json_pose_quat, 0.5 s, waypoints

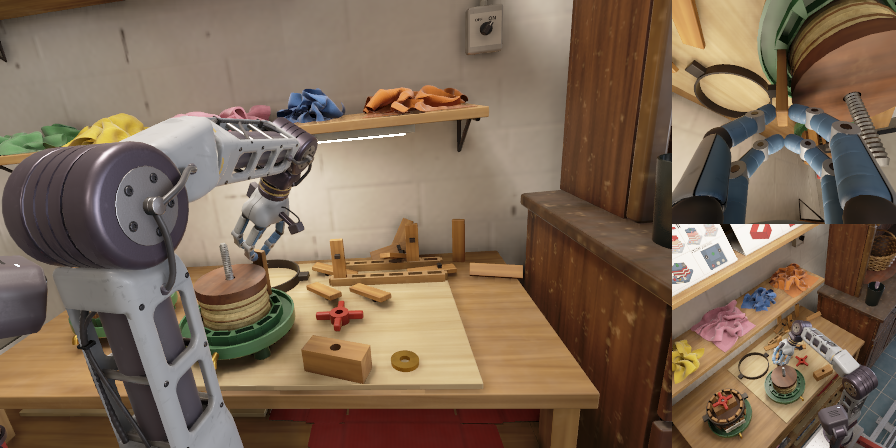R 687 50 178, 27 49 -83, -87 49 1, 11, tips 19 -15 147, 18 12 146, -18 7 145, -18 -7 145. Base. Camera -54 -240 458, 94 14 -31, 11 -99 -11
{"arm": {"position": [0.687, 0.050, 0.178], "rotation": [0.252, -0.484, 0.824, 0.151], "gripper": 0.011, "thumb": [0.019, -0.015, 0.147], "index": [0.018, 0.012, 0.146], "middle": [-0.018, 0.007, 0.145], "ring": [-0.018, -0.007, 0.145]}, "base": [0.000, 0.000, 0.000]}

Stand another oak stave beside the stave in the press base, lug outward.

{"arm": {"rotation": [0.253, -0.483, 0.825, 0.151], "gripper": 0.022, "thumb": [0.019, -0.019, 0.147], "index": [0.018, 0.020, 0.146], "middle": [-0.018, 0.018, 0.146], "ring": [-0.018, -0.018, 0.146]}}
